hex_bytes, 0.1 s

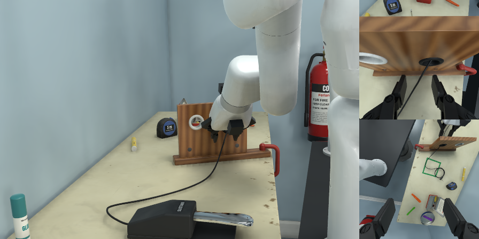R 293 -2 1331, -15 97 -19, -98 -17 -11, 89. L 115 280 1060, -9 72 69, 99 -1 14, 50. Camera 373, -1 22 98, 100 4 0

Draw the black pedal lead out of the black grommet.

8008008008008008000007F88028338107FE800702
